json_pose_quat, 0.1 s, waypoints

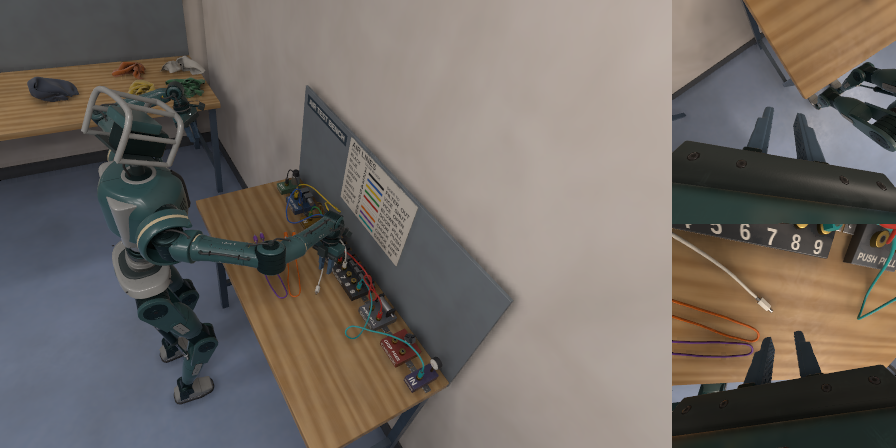R 532 -372 157, -13 -19 -97, 35 -93 13, 27. L 312 416 283, 19 -22 -96, -73 -68 1, 27. Base. Camera -53 -1132 1344, 44 56 -70, 85 -51 13
{"right": {"position": [0.532, -0.372, 0.157], "rotation": [0.081, 0.978, 0.173, -0.082], "gripper": 0.027}, "left": {"position": [0.312, 0.416, 0.283], "rotation": [0.062, 0.907, -0.396, 0.132], "gripper": 0.027}, "base": [0.000, 0.000, 0.000]}

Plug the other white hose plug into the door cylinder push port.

{"right": {"position": [0.536, -0.352, 0.141], "rotation": [0.084, 0.963, 0.223, -0.124]}, "left": {"position": [0.312, 0.415, 0.283], "rotation": [0.063, 0.908, -0.393, 0.132]}}
